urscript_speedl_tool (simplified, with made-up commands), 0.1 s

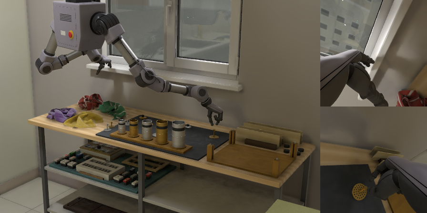R 321 874 2603, 0 100 0, 98 0 20, 5, tips 15 32 125, 22 61 125, 5 43 74, -11 40 66, -27 37 59. L -385 685 3197, -21 81 56, -65 31 -69, 96, tips 15 12 123, 26 -105 124, 5 -106 125, -16 -106 122, -40 -102 103. Base. Camera 970, 0 28 96, 100 -1 0

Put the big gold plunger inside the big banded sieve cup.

right: speedl(in_tool([-0.002, -0.006, 0.036, 0.00, 0.00, 0.00]), a=5)
right: rq_move(232)
right: set_thumb([0.001, -0.041, 0.000])
right: set_index([0.002, 0.041, -0.001])
right: set_middle([0.000, 0.000, 0.000])
right: set_ring([0.000, 0.000, 0.000])
right: set_little([0.000, 0.000, 0.000])
left: speedl(in_tool([0.000, 0.000, 0.000, 0.00, 0.00, 0.00]), a=5)
left: rq_move(0)
left: set_thumb([0.000, 0.000, 0.000])
left: set_index([0.000, 0.000, 0.000])
left: set_middle([0.000, 0.000, 0.000])
left: set_ring([0.000, 0.000, 0.000])
left: set_little([0.000, 0.000, 0.000])
set_base([0.000, 0.000, 0.00])
